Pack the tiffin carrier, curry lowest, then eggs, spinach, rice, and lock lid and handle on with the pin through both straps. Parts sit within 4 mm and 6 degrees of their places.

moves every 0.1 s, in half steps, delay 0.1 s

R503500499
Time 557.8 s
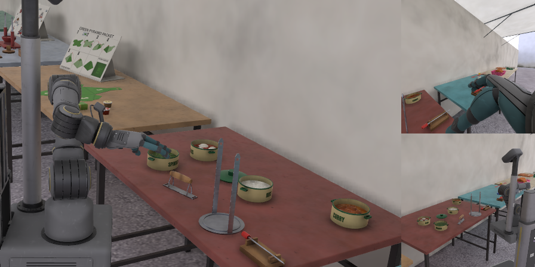C518 R481625585561561551576472442081t513490603i518589604m503590605e414607650

R503496499
R503486499e500486500
R503470499e500470500
R503454499e500454500
R501440498e500446500
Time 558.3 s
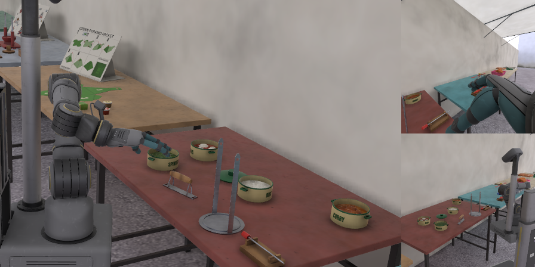C518 R481622585561561551576471442081t513490603i518589604m503590605e414603650

R501434498e500444500
R501436498e500444500
R503442499e500444500
R503444499e500444500
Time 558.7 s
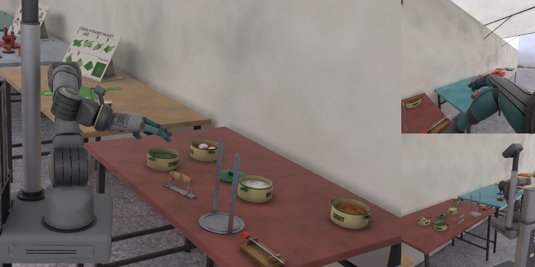C518 R481612585562561551576472442081t513490603i518589604m503590605e414594650

R503446499e500444500
R503444499e500444500
R503444499e500444500
R503444499e500444500
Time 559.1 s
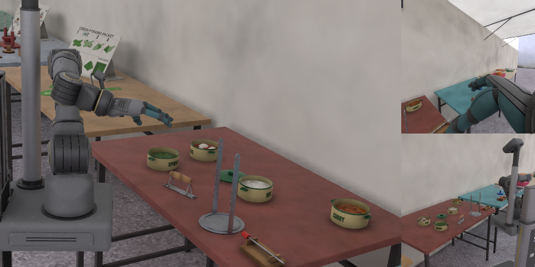C518 R481602585561561551576472442081t513490603i518589604m503590605e414585650

R503446499e500444500
R503448499e500444500
R503456499e500444500
R503470499e500458500
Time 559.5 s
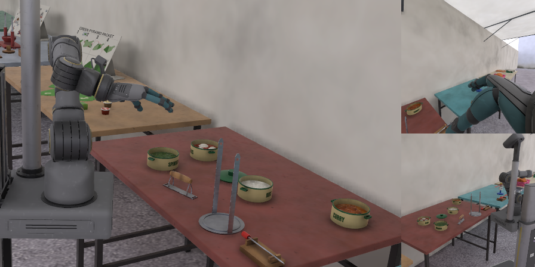C518 R481594585561561551576471442081t513490603i518589604m503590605e414576650

hold
hold
hold
hold
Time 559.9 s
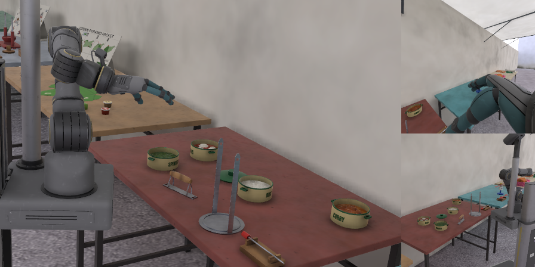C518 R481591585562560551576472442081t513490603i518589604m503590605e414573650

B503500502
B511501509
B522502518
B534503528
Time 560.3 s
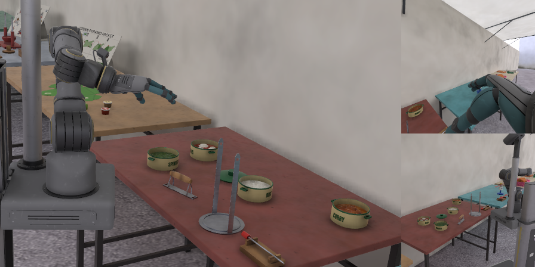C518 R485591587560560552577471444081t513490603i518589604m503590605e417573651

B545504537
B554506544
B561507550
B566508554
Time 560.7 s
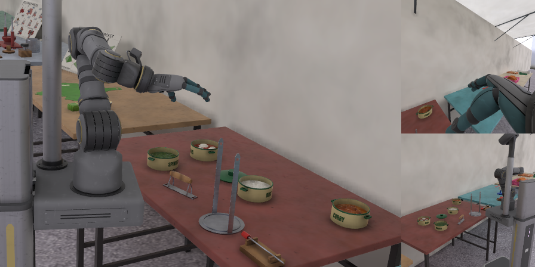C518 R509591602553561559584472453081t513490603i518589604m503590605e433573657

B568508556
B568508556
B566508555
B562507551
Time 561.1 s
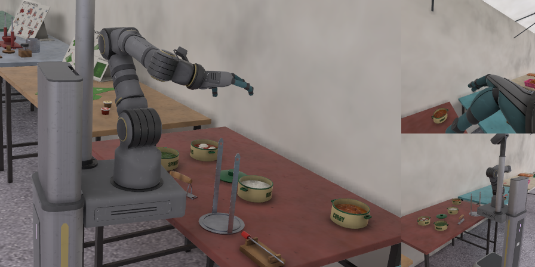C518 R536591625543561567590472467081t513490603i518589604m503590605e452573667

B555506546
B547505539
B537504531
B526503521
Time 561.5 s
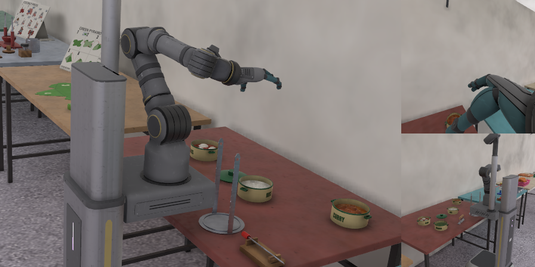C518 R553591645535561571593472478081t513490603i518589604m503590605e464573677

B513501511
hold
hold
hold
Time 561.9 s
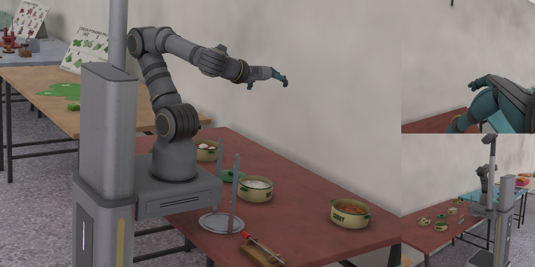C518 R555591648534561572594471480081t513490603i518589604m503590605e466573678

hold
hold
R506502497501500504500t500506501i500494501m500494500
R510504496504502510500t500511501i500489501m500488500
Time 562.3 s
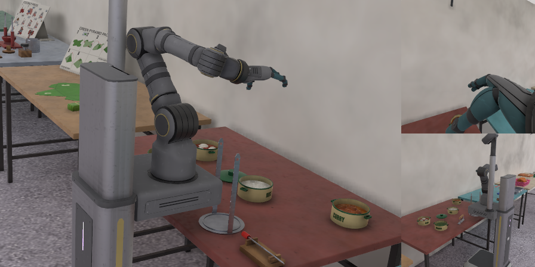C518 R555591648534561572594472480081t513491604i518587605m503588605e466573678

R516506493507502518500t500511501i500488501m500488500
R523510489512504527500t500512500i500489500m500488500
R528514486515504536500t500511500i500489500m500488500
R533518482518506541500t500512500i500489500m500488500
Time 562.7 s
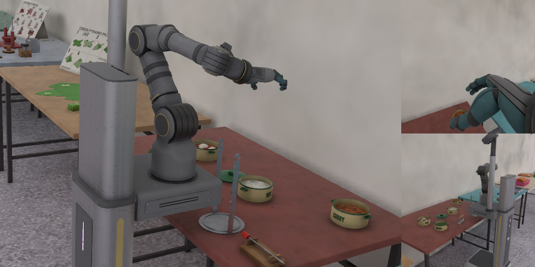C518 R557592646527560575596485477055t513505605i518572606m503573605e470570675

R536520482518506544500t500512500i500489500m500488500
R538522482516508545500t500511500i500488500m500488500
R543524484515510547500t500510500i500494500m500495500
R547528482512512547500t500503500i500495500m500495500
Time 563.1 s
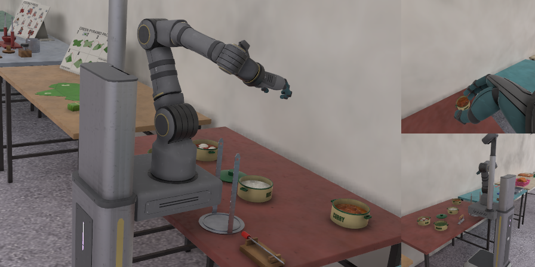C518 R563596644515558580596512473028t513518605i518559606m503559605e477564669

R550530482509512547500t500503500
R550534482508514545500t500503499i500495499m500497499
R554538484506514547500t501511498i500492498m500496499
R555542485505516545500t500501500i500500499m500499500
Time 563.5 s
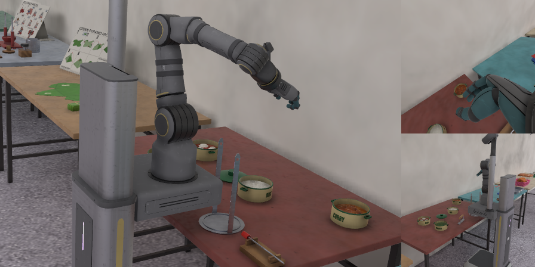C518 R570601641505557582587538468019t513523604i518554605m504556605e485560661

R562546487502518545500i500503500
R564550488498520544500i500504501m500502501
R568554490495522544500m500501500
R572558494492524544500
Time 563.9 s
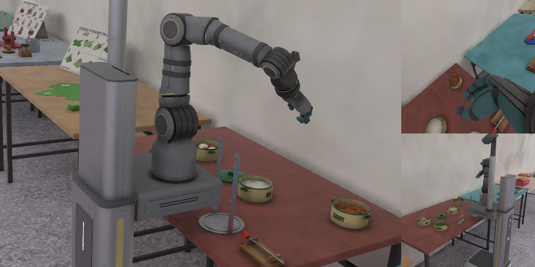C518 R580609639499557582570559460022t513522605i518557605m503557605e495558651

R578564497490526541500
R582570501487526538500
R586578503483528537500
R589582508480530534500
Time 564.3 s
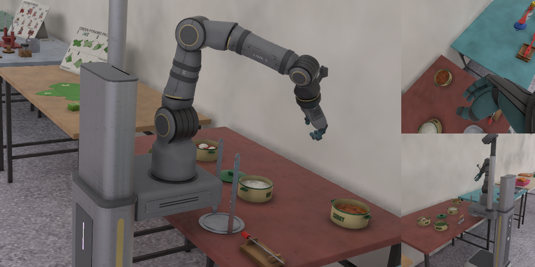C518 R592620638497562579549570448022t513522605i518557605m503557605e506559640

R590588515477530531500
R593592521474532525500
R593598530473532521500e604550477
R591602534471532517500
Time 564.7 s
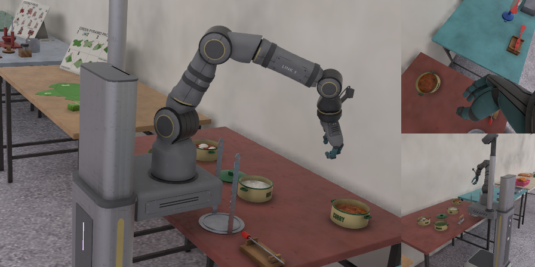C518 R607635640498571570528568432022t513522605i518557605m503557605e522566633

R588604542470530512500
R586604548470528507500
R581604555470528501500
R577604559472526497500
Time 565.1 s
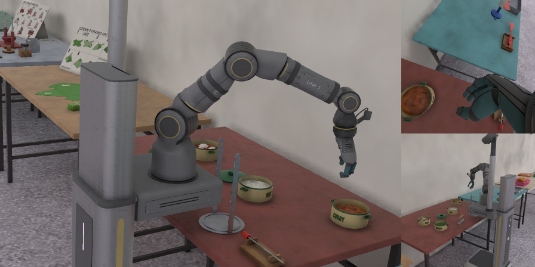C518 R622652647504581558512557419022t513522605i518556605m503557605e539576636

R570606563472526494500
R564606569473524490500
R557604570475522485500
R550600569479518484500
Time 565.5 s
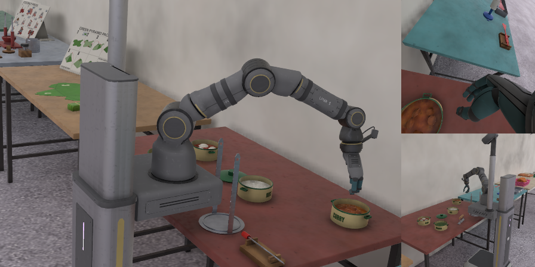C518 R633670657515588544502545410022t513522605i518556605m503557605e550589647

R540588559483514486500
R528576546486510488500
R515554527
R507536513
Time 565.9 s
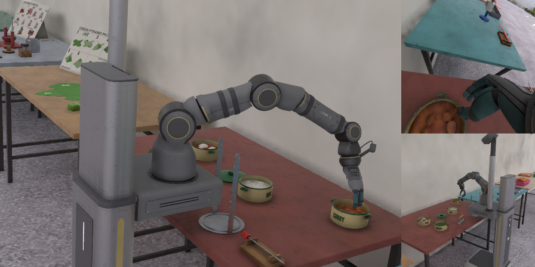C518 R639683665523591536499537407022t513522605i518556605m503557605e555601657

hold
hold
hold
R500500500
hold
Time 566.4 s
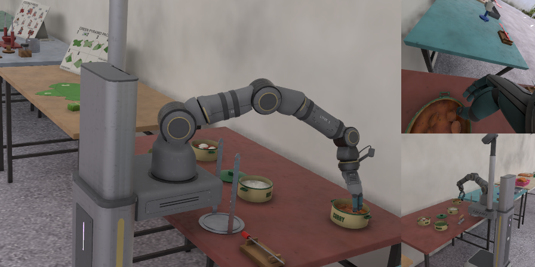C518 R639685666524591535499536407022t513522605i518556605m503557605e556602657

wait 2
R499512501
R497526500501502499500
R496542501
R497548500
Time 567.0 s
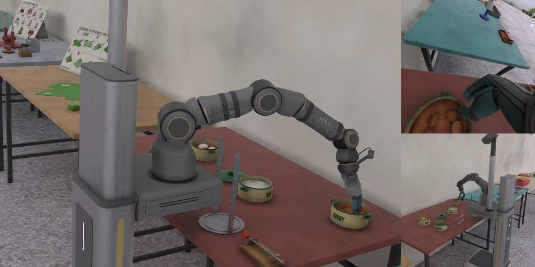C518 R639689666525590535498537407022t513522605i518556605m503557605e556604658

R497544500
R499536499e507522496
R500522500
hold
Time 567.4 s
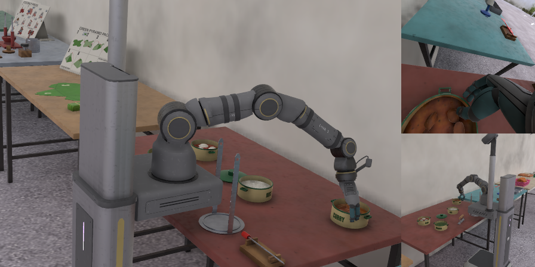C518 R638695666525590535498537407022t513522605i518556605m503557605e557607657

hold
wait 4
Rt500506500i500495500m500495500
hold
Ri500495500m500495500
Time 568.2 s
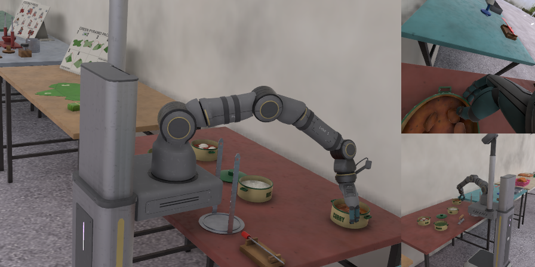C518 R638696666525590535498537407017t513524605i518554605m503554605e557608657

Rt500505500i500495500m500495500
Rt500505500i500495500m500495500
Rt500505500i500495500m500495500
Rt500505500i500494500m500495500
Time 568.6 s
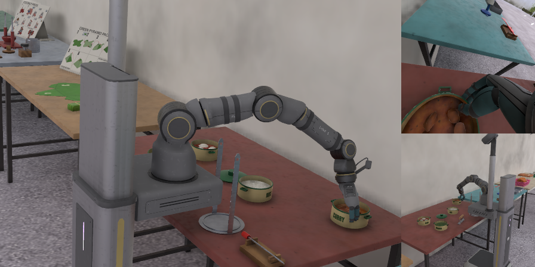C518 R638696666525590535498537407005t513530605i518549606m503548605e557608657

Rt500505500i500494500m500500499
Rt500502499i500498499m500499499
Rt501508496i499495497m500497498
Rt501511496i499493497m500495499
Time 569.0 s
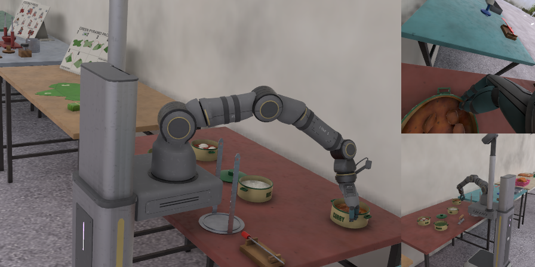C518 R638695666525590535498537407000t513533605i518545606m503547605e557608657

Rt501512496i499492496m500495499
Rt501512496
Rt502513496i500491497
Rt502515495i500491497m501496499
Rt502516494i499491496m501495498
hold
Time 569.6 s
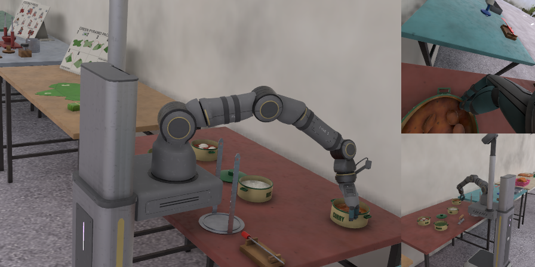C518 R638696666525590535498537407000t513534605i517543605m504544605e557608657

Rt502518492i499490495
Rt502519492i500489495m500494497
Rt502520491
hold
Rt502522490i497489495m500493496
hold
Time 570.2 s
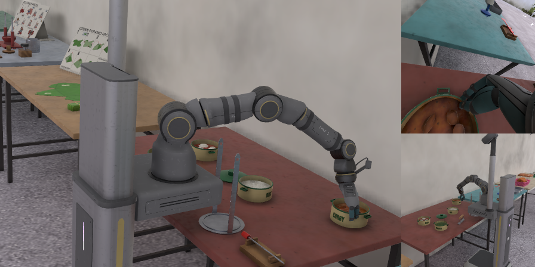C518 R638696666525590535498536407000t513534605i519543605m504544605e557608657

Rt503524489i498487494m500492496
hold
Rt505525487i501485493
Rt505527487m501491496
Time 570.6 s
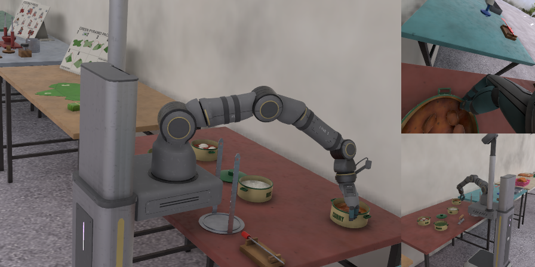C518 R638696666525590535498536407000t511534604i515543605m503544605e557608658

Rt505528485i501485492m501491495
Rt506528486
hold
Ri499485493
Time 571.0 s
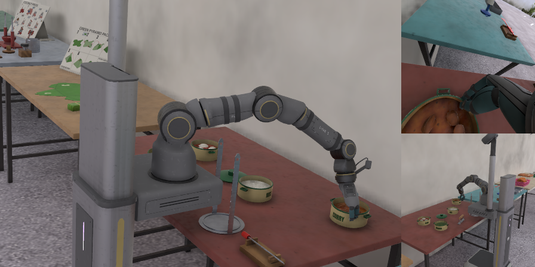C518 R638696666525590535498536407000t513534605i517542605m504544605e557608657

hold
hold
hold
hold
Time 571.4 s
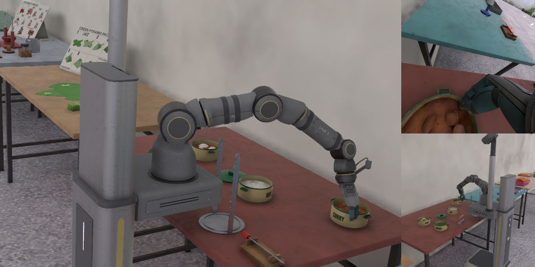C518 R638696666525590535498536407000t513534605i517543605m504544605e557608658

hold
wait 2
R499490499
R499480499
R499460499501496499500
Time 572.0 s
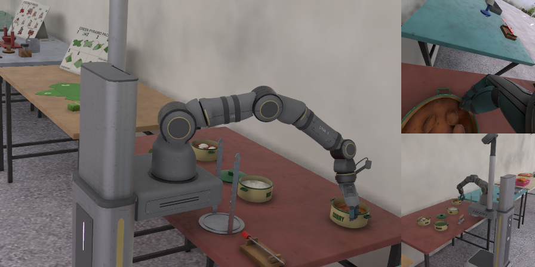C518 R638695666525590535498536407000t513534605i517543605m504544605e557607657

R497438500501492499500
R494418500501482499500
R489404500503472500500
R484398501503462500500
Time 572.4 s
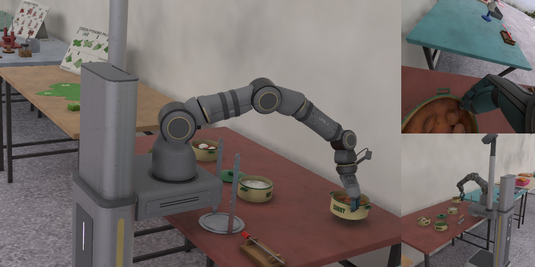C518 R638684666522590537506536407000t513534605i517543605m504544605e554598656

R482396501503456500500
R480396503501452501500
R480396503501452501500
R480394503501450501500e461442463
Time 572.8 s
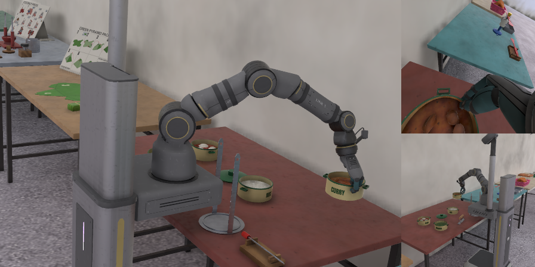C518 R634668667512590541529536411000t513534605i517543605m504544605e548586652

R480394505503450500500e461448463
R480394505503450500500e459454464
R479396504503450500500e461458468
R476396504501450501500e462462473
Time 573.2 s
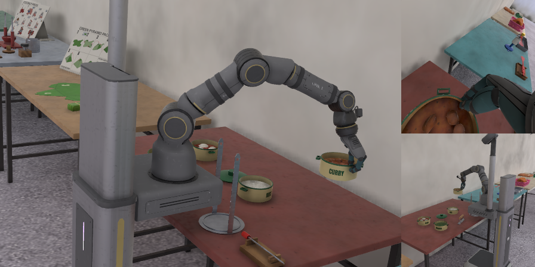C518 R631651668500590543552537423000t513534605i517543605m504544605e542578646

R474396505501450501500e464466474
R473396507501448501500
R473396507501448501500
R472396505501448501500
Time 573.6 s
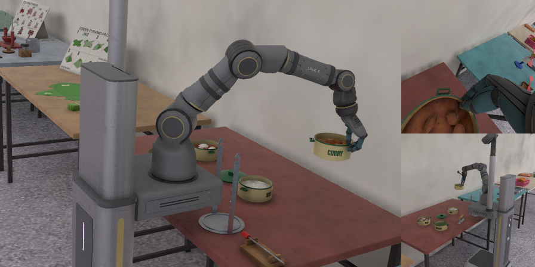C518 R626635669488590541572537441000t513534605i517543605m504545605e536573642

R472396505501450501500
R469398508501450501500
R467398509501450501500
R465400509501450501500
